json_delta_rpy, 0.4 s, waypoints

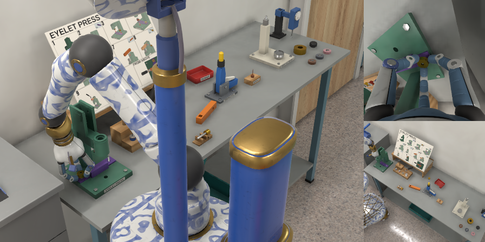R 461 27 43, 0 -20 -98, 87 48 -10, 22, tips 0 -21 146, 15 9 146, -17 9 147. Base. Camera -576 682 1033, 56 -61 -56, -74 -67 -2

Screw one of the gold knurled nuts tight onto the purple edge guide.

{"arm": {"position": {"x": -1.9, "y": 8.4, "z": -5.3}, "rotation": {"roll": 1.5, "pitch": -0.8, "yaw": 1.5}, "grip": 0.30, "thumb": {"thumb_x": 0.0, "thumb_y": -11.5, "thumb_z": -0.3}, "index": {"index_x": 10.2, "index_y": 6.3, "index_z": 0.0}, "middle": {"middle_x": -10.2, "middle_y": 7.1, "middle_z": -1.0}}}
